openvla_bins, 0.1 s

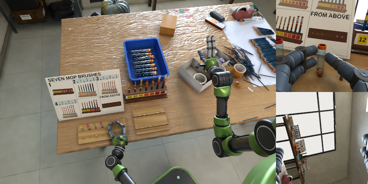R 368 -254 1050, -16 -95 27, 7 -28 -96, 126, tips 0 -75 146, 12 74 147, -12 74 147. L -142 193 1168, -33 -81 48, 94 -27 20, 10, tips 0 13 145, 12 -15 147, -12 -15 147. Base. Camera 1912, 3 -52 -85

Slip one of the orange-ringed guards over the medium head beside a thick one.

128 128 128 128 128 128 255 128 128 128 128 128 128 128 128 128 132 119 119 128 128 128 0 128 128 128 128 128 128 128 128 128 128 128 128
